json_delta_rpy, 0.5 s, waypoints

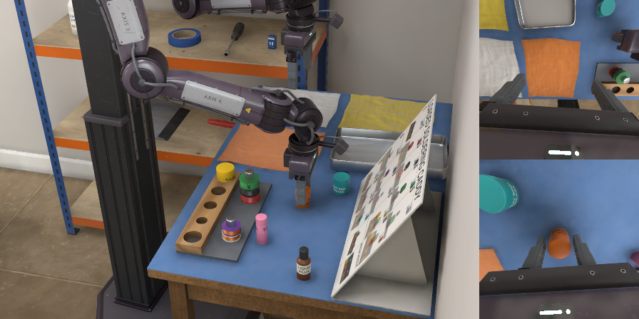R 431 -94 814, 0 0 -100, 9 -100 0, 45. L 360 108 1023, 0 0 -100, 0 -100 0, 110. Base. Camera 809 -1360 1755, -33 78 -54, 93 37 -4

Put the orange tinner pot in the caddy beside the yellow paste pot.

{"right": {"position": {"x": 0.1, "y": -0.8, "z": -0.1}, "rotation": {"roll": 0.3, "pitch": 0.1, "yaw": -0.1}, "grip": 0.32}, "left": {"position": {"x": 0.1, "y": -0.5, "z": 0.1}, "rotation": {"roll": 0.0, "pitch": -0.1, "yaw": 0.0}}, "base": {"forward": -0.1, "left": -0.1, "turn_left": 0.0}}
